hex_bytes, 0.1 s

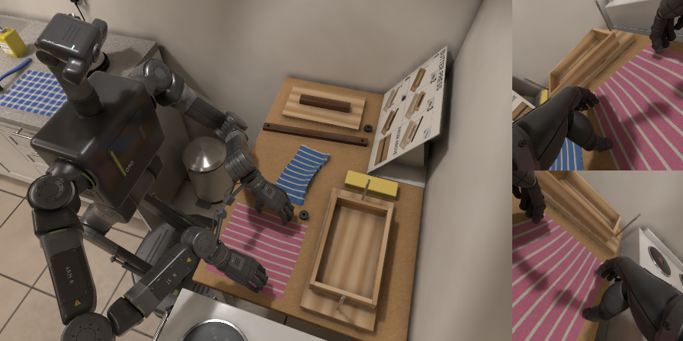R -92 1003 351, 0 100 1, 95 0 -31, 75, tips 15 2 125, 21 92 125, 4 92 126, -12 92 122, -27 90 109. L -14 1002 536, 0 100 0, -88 0 47, 75, tips 15 -1 124, 21 -92 125, 4 -92 125, -12 -92 122, -28 -94 108. Base. Camera 1045, -5 81 58, 100 6 0

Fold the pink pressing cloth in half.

8027F683580080080038480080080080080080080080080080080080080080080080480083280080080037D800800800800800800800800800800800800800800800800800800
